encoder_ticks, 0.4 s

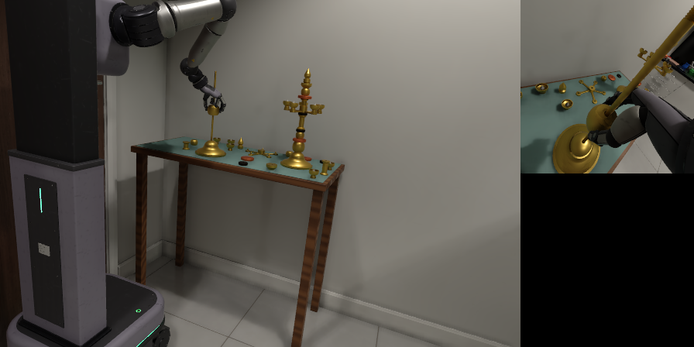R joints 121 30 34 117 57 68 -12, 509 -155 959, 34 16 -93, 41 -91 0, 44, tips 12 11 105, 20 68 105, 5 68 105, -8 37 46. Torso joints 840. Base. Camera -802 -899 1089, 90 35 -25, 38 -92 10
3420,2391,2439,3383,2700,2825,1906,44,12,11,105,20,68,105,5,68,105,-8,37,46,840,0,0,2048

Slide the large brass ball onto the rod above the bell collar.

3231,2331,2415,3272,2573,2795,2018,29,13,24,103,19,62,105,5,62,105,-8,37,46,840,0,0,2048
